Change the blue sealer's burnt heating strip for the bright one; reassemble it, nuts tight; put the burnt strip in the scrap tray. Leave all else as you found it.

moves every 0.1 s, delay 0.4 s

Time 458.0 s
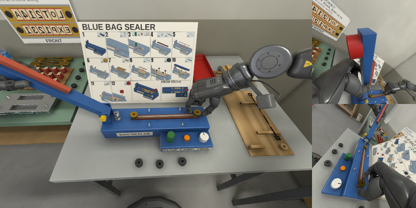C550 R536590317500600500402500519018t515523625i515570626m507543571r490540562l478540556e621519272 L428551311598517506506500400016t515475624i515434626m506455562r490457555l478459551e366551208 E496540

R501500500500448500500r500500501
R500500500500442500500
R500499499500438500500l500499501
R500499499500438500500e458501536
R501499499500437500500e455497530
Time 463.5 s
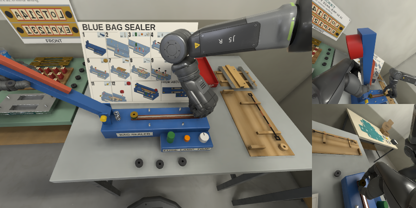C550 R537590317501600500559499419009t515530624i515563626m507545563r490542556l478542551e582517300 L428551311598517506506500400016t515475624i515434626m506455562r490457555l478459551e366551208 E496540

R501499499501562501500
R501499499501562500500e549511468
R501499500500562500500
R501498500501560501500
R501498499501558501500
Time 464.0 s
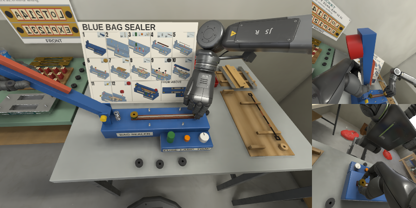C550 R537590317501600500453500412009t515531624i515564626m507545563r490542556l478542551e603522291 L428551311598517506506500400016t515475624i515434626m506455562r490457555l478459551e366551208 E496540

R500498499501551501500e514478467
R500498499501532501500
R500498499501512501500
R500498500500502500500
hold
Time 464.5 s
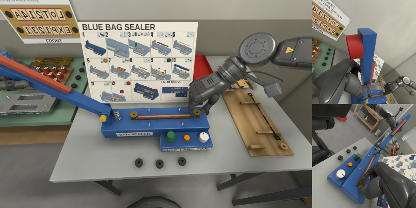C550 R536590318501600499401501490009t516530624i515564626m507545563r490542556l478542551e618521277 L428551311598517506506500400016t515475624i515434626m506455562r490457555l478459551e366551208 E496540

R500498499500500500500
hold
Rt501509497i502491497r500501500
Rt500503499i500497499r500501500
Rt500499500i500501500r500499500e502503500
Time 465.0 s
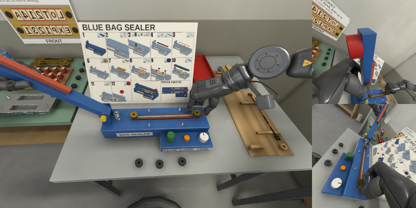C550 R536590317500600500402500519009t515530624i515563626m507545563r490542556l478542551e619516272 L428551311598517506506500400016t515475624i515434626m506455562r490457555l478459551e366551208 E496540

Rt500499500i499501500r500499500
Rt501499500i500502500
Rt501498500i500503500
Rt500495500i500506500m500500502r500500501l500499501
Rm500499506r500498503l500500503
Rt500498500r500499506l500499504
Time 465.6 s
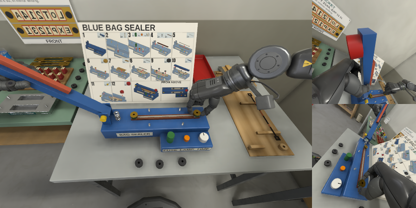C550 R536590318500600500402500519012t515528625i515564626m507545563r490542556l478542551e620517272 L428551312598517506506500400016t515475624i515434626m506455562r490457555l478459551e366551208 E496540

Rm499500506l501498506
R501500500500497500500t500501500m499500506r500500503
R501500500500482499500i500499500r500500502l501500502e501516511
R502499500500465499500m500500502r500500502l500500502
R502500500500454500500m500500501r500500502
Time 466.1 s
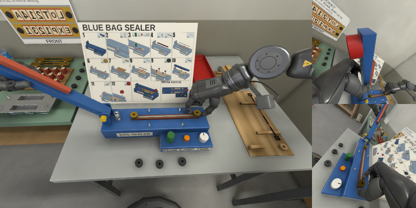C550 R536590318500600500402500519019t515523624i515570626m507544568r490540561l478541554e620517272 L428551312598517506506500400016t515475624i515434626m506455562r490457555l478459551e366551208 E496540

R501499500500446501500m500500501r500500502
R500500499500440500500r500500502l501499501
R500499498500438500500e459502538
R500499498500438500500
R501499499500438500500e455496529
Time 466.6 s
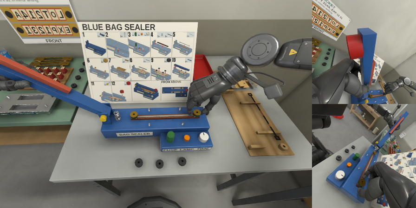C550 R537590318501600500406501467018t515524624i515570626m506543573r490540564l478540559e615526283 L428551311598517506506500400016t515475624i515434626m506455562r490457555l478459551e366551208 E496540

R501500499500438499500
R501499499501437499500e460493518
R501499499501438499500e466491512
R502499500501438499500e468481505
R501499500500437499500e472470497
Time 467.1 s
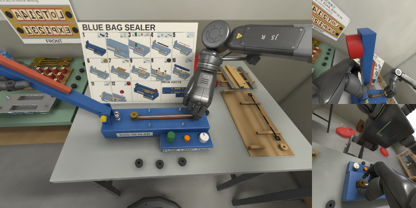C550 R536590317499600500476500403018t515524624i515570626m506543574r490540566l479539560e598526297 L428551311598517506506500400016t515475624i515434626m506455562r490457555l478459551e366551208 E496540

R502499499500437500500e478470493
R501499498500438500500
R502499499500438500500
R501499500500438500500e515493491
R501499499500438500500
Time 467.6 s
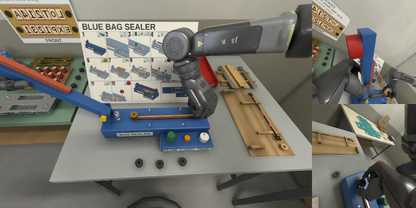C550 R537590317500600500577500437018t515524624i515570626m506543574r490540566l479539560e581518301 L428551311598517506506500400016t515475624i515434626m506455562r490457555l478459551e366551208 E496540

R501499498500438500500e533495483
R501499499500438501500e545506480
R501498499501439501500
R501499499501438500500
R501499499501440500500
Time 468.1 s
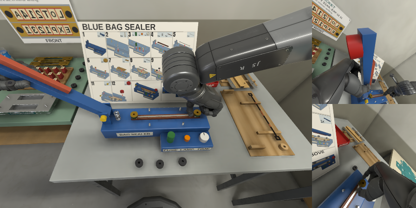C550 R537590317500600499590500543018t515524624i515570626m506543574r490540566l479539560e585512296 L428551311598517506506500400016t515475624i515434626m506455562r490457555l478459551e366551208 E496540

R501499499500445500500
R501499500500450501500e539524466
R501499500500454501500
R502499501501458501500
R502499501500461501500
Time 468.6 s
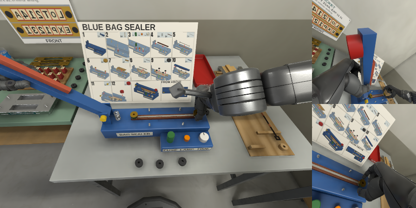C550 R536590317501600499502501600018t515524624i515570626m506543574r490540566l479539560e612520283 L428551311598517506506500400016t515475624i515434626m506455562r490457555l478459551e366551208 E496540

R501499501500470501500
R500499501500484501500
hold
hold
hold
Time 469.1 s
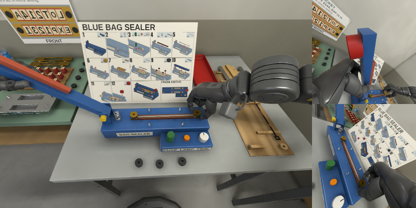C550 R536590317501600500429501571018t515524624i515570626m506543574r490540566l479539560e626530271 L428551311598517506506500400016t515475624i515434626m506455562r490457555l478459551e366551208 E496540

hold
hold
R502500498
hold
hold
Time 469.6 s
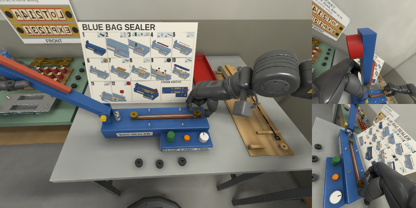C550 R536590318500600500420500560018t515524624i515570626m506543574r490540566l479539560e627532270 L428551311598517506506500400016t515475624i515434626m506455562r490457555l478459551e366551208 E496540

hold
R501500500t500505500i500493500
hold
Rt500505500i500493500
R500499499500502500500t500505500i500497499
R500500499500515500500t500503499i501494498
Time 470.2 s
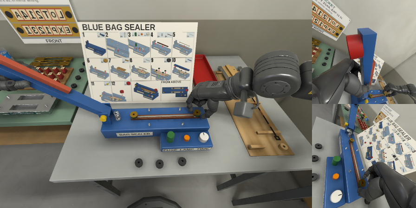C550 R537590317500600500420500560018t515524624i515570626m506543574r490540566l479539560e627532270 L428551311598517506506500400016t515475624i515434626m506455562r490457555l478459551e366551208 E496540

R501500498500530500500t500508498i501490497m500500498r500500498l500501498e496500506
R501499499500538500500t501512496i502486496m500500497r500500497l501500497
R501499499500543500500t501510497m500500497l501500497
R501499499500547500500m500500497r500500497l501500497
R501499499500551500500m500500497r500500497
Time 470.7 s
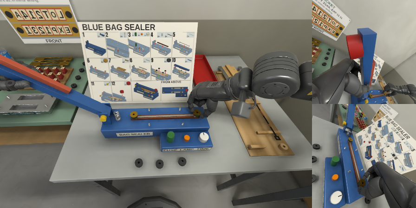C550 R536590317500600499425501566011t515528625i515565626m506543574r490540566l479539560e626531270 L428551311598517506506500400016t515475624i515434626m506455562r490457555l478459551e366551208 E496540

R501499499500557500500t502509498m500500497l500500498e449475541
R501499499500562500500m500500497r500500497l500500498
R501499499500563499500e441482536
R501499499499562499500t502511497m500500497r500501497l500501498e443479525
R501499499499562500500e448477515
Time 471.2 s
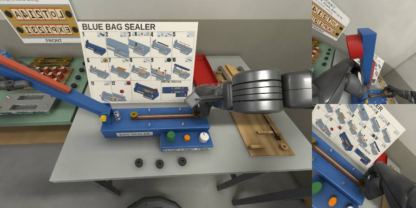C550 R537590317500600500504500600009t514530624i515563625m506544569r490540561l479539555e611523286 L428551311598517506506500400016t515475624i515434626m506455562r490457555l478459551e366551208 E496540

R501499498499563500500t503511497i502489497m500500497r500501498l500501498e455479508
R501499499500563500500e466488506
R501499499500564500500
R501499500500563500500m500501499r500501499l500501499e490505506
R501499500500563500500
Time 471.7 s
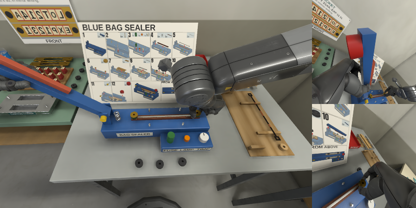C550 R537591318500600500586500551009t514529624i515562625m506544566r490541558l479540553e588515297 L428551311598517506506500400016t515475624i515434626m506455562r490457555l478459551e366551208 E496540

R501499500500562501500
R501499499500562501500t503510497r499502499
R501499500500562501500
R501499500501562501500
R501499500501562500500e545515486
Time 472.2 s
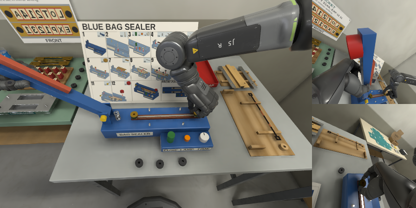C550 R537590317501600500582499443009t514530624i516563626m506545563r490542556l478541551e578514299 L428551311598517506506500400016t515475624i515434626m506455562r490457555l478459551e366551208 E496540

R502499500501562500500
R502499500500562501500e551514474
R502499500501563501500
R502499499501562501500e548511463
R501499499502561501500
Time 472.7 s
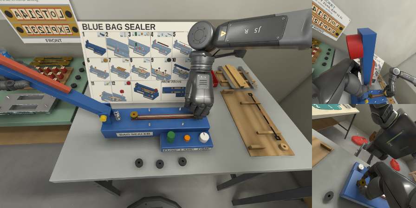C550 R537590317501600500475500403009t515530624i516563626m506545563r490543556l478542551e597521295 L428551311598517506506500400016t515475624i515434626m506455562r490457555l478459551e366551208 E496540

R501499500502558501500
R501498499501552501500
R501498499501533501500
hold
hold
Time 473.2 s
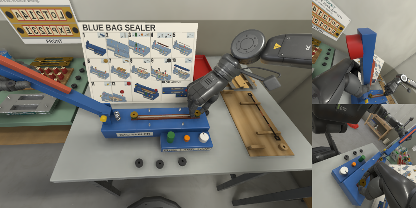C550 R536591317501600499402501480009t516530624i516563626m506545563r490543556l478542551e618522277 L428551312598517506506500400016t515475624i515434626m506455562r490457555l478459551e366551208 E496540

Rt503510498i501488496
R501498499
hold
Rt501505499i501494499
Rt499500499i501500500
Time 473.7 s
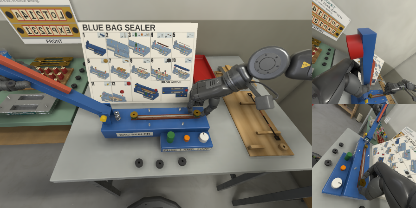C550 R537591318500600499402500519009t516530624i516563626m506545563r490543556l478542551e620519272 L428551312598517506506500400016t515475624i515434626m506455562r490457555l478459551e366551208 E496540

Rt499499500i500501500e502504500
Rt500498500i500501500
Rt500498500i500502500
Rt500497500i500502500
Rt500497500i500505499m500499504r500498504l500499503
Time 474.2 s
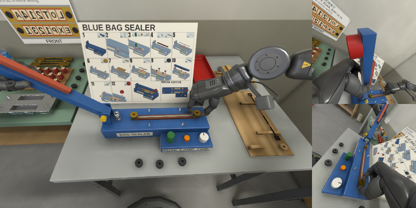C550 R537590318500600500402500519011t516528624i516565626m507545563r490543556l478542551e621519272 L428551312598517506506500400016t515475624i515434626m506455562r490457555l478459551e366551208 E496540

Rt499498500m500498507
Ri499503500m500498507r500498507l501498506
Rt499499500m500500506r500500504
R501499499500490500500m500501504r500500504l500500503
R501499499500472500500i500499500m500500502l500500502
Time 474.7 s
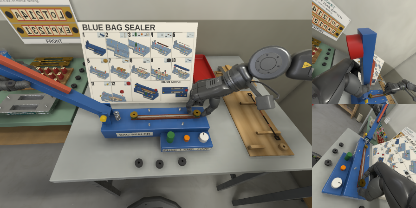C550 R537590318500600500402500519016t516525624i516569625m507544567r490542558l478541553e621520272 L428551311598517506506500400016t515475624i515434626m506455562r490457555l478459551e366551208 E496540

R501500500500458500500m500500502r500500502
R501500500500448500500r500500502
R500500500500441500500l501500501
R500499499500438500500r500499501
R500499499500437500500
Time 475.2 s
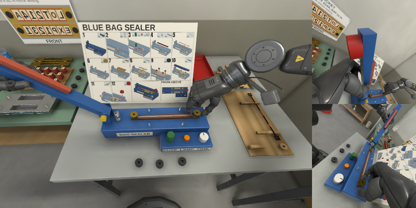C550 R537590318501600500400501493018t515524624i515571626m507543573r490541564l478540558e620523275 L428551312598517506506500400016t515475624i515434626m506455562r490457555l478459551e366551209 E496540

R501499499500438500500e455499532
R501500499500438499500e456493524
R501499498500437499500
R501499499500437499500e464492514
R502499499501437500500e466481507
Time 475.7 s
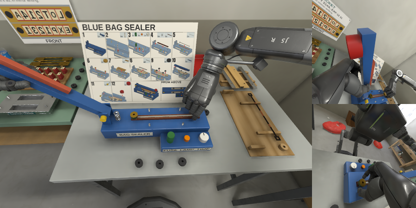C550 R536590317500600500458500409017t515524624i515570626m507543574r490540566l479539559e605528293 L428551311598517506506500400016t515475624i515434626m506455562r490457555l478459551e366551208 E496540

R502499499501438500500e470470499
R501498499501438500500e477471495
R501499499500438499500
R502499500500438499500
R502499500500438500500
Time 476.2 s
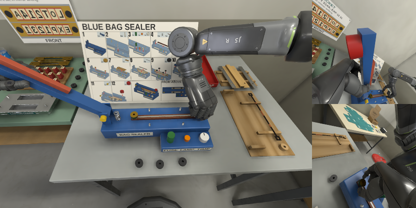C550 R537590317499600500572500430017t515524624i515570626m507543574r490540566l479539559e582520301 L428551311598517506506500400016t515475624i515434626m506455562r490457555l478459551e366551208 E496540

R501499499500439501500
R500499498500438501500e530498486
R500499499501438500500
R501499499501438500500e547506476
R501499499500437500500
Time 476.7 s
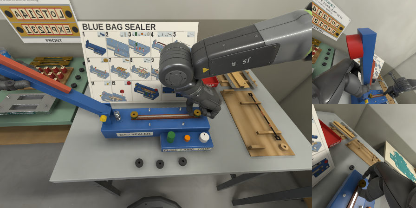C550 R537590317500600499594500534017t515524624i515570626m507543574r490540566l479539559e585515298 L428551311598517506506500400016t515475624i515434626m506455562r490457555l478459551e366551208 E496540

R501499499500439500500
R502499499500443500500e554525461
R502499500501448501500
R501499500501452501500
R501499500500457501500e523517476
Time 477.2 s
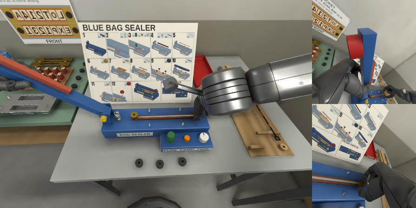C550 R536591317501600499510501599017t515524624i515570626m507543574r490540566l479539559e610521285 L428551312598517506506500400016t515475624i515434626m506455562r490457555l478459551e366551209 E496540

R501499501500461501500
R501498501500466501500
R502499501500479501500
R501499500
hold
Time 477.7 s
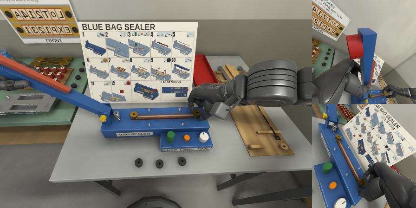C550 R536590317501600500438501578017t515524624i515570626m507543574r490540566l479539559e625530273 L428551311598517506506500400016t515475624i515434626m506455562r490457555l478459551e366551208 E496540

hold
R501500499t500502501i500496500
Rt500504501i500494500
Rt500505500i500494500
R501500500500502500500t500506500i500494500
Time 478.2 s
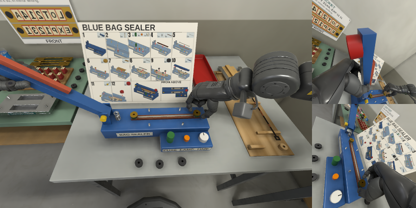C550 R536590318500600500420500560017t515524624i515570626m507543574r490540566l479539559e627532270 L428551312598517506506500400016t515475624i515434626m506455562r490457555l478459551e366551208 E496540

R501500499500515500500t500506499i500498499
R501500499500529499500t501507498i501493498e497501507
R500499499500538500500t501512496i502486495m500500497r500500497l500500498
R500499500500543500500t502516495i503480494
R500499500500546500500m500500497r500500497l501500497
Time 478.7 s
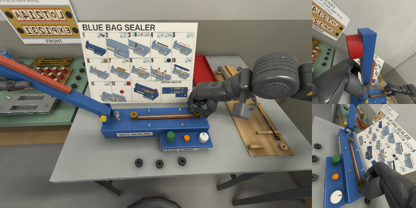C550 R537591318500600500425500566011t515528625i515565626m507543574r490540566l479539559e627532270 L428551312598517506506500400016t515475624i515434626m506455562r490457555l478459551e366551208 E496540

R500499499500551500500i503483494m500500497r500500497e462477536
R501499499500556500500t503516495m500500497l501501498
R501499499500561500500m500500497r500500497l500501498e444476540
R501499499500562500500
R501499499499562500500t505517495m500500497r500501497l500500498e442480525
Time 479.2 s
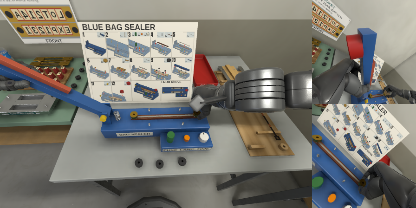C550 R537591317500600500484500599008t514530624i516563625m507543571r490540563l479539557e620529279 L428551311598517506506500400016t515475624i515434626m506455562r490457555l478459551e366551208 E496540

R501499499499563500500e446475515
R501499499499563500500i501485495m500500497r500501498l500501498e452474507
R501499499500563500500
R501499499500564500500t505517495m500501498r500501498l500501498e478501508
R501499499499563501500
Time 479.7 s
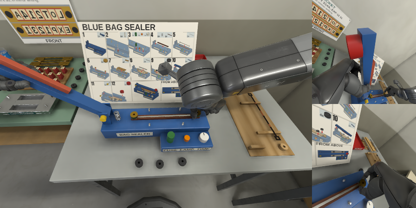C550 R537591317500600500579500561008t513530624i516562625m507543566r490541559l478540553e593519296 L428551311598517506506500400016t515475624i515434626m506455562r490457555l478459551e366551208 E496540

R501499500499562501500e499507504
R501499500500562501500
R501499500500563501500
R501499500500563501500
R501499500500563501500
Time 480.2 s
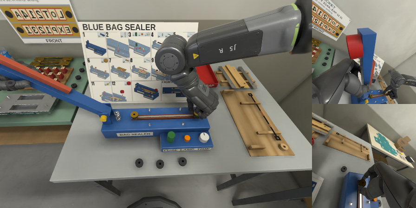C550 R537591317501600500590500456009t514530624i515563625m507544563r490542556l478542551e578514299 L428551311598517506506500400016t515475624i515434626m506455562r490457555l478459551e366551208 E496540

R501499500500563501500e541510486
R501498500500554502500e542516486
R501498500500532502500
hold
Rt507516495m500501499r500501500
